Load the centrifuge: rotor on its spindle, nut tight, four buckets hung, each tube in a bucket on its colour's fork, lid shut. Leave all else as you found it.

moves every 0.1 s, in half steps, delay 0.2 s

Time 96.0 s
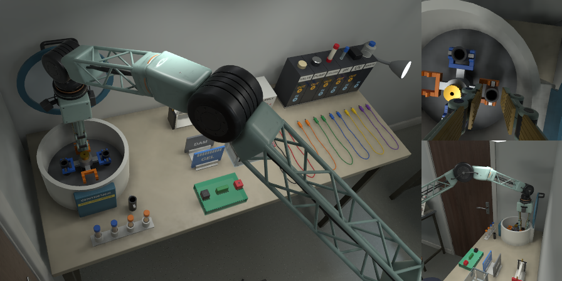C553 R434758432500600499462501592037e528635375

R531414471500538500510
R552432449500550500500
R571456435499558498500
R580482427498564497500
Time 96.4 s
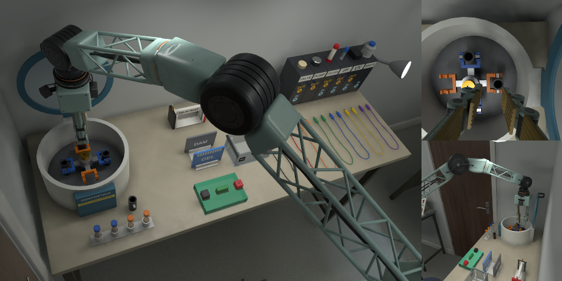C553 R438742428499600500481500598045e533624371

R582494426498568497500
R583500425498570497500
R582500423498572497500
R582498423496572495500
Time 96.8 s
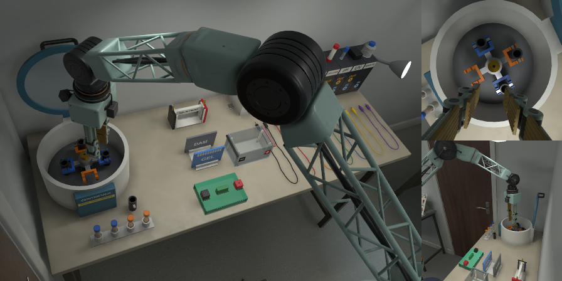C553 R454738413498600501528500596047e545601361

R580502424496570495500
R579518428496564495500
R572538433496556495500
R553568451496548495500
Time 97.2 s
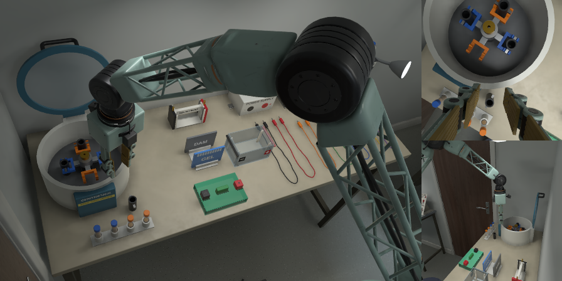C553 R471738397498600501572500569047e556586351

R532588470498538497500
R513588487498522497500
R505568496
R500536500
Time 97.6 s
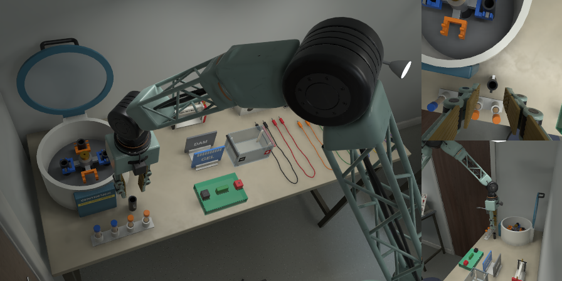C553 R481753387499600501590500543047e557584348

hold
R500500500
hold
R500504500
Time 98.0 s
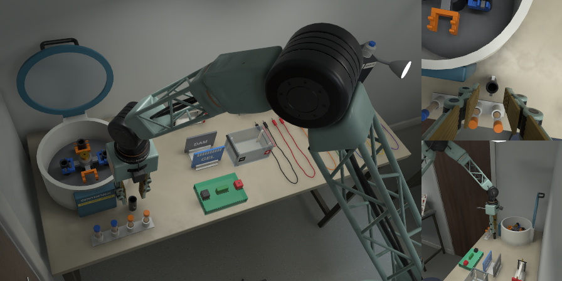C553 R481760387500600500591500542047e552589350

R500520500
R500540503
R500548503
R500540500
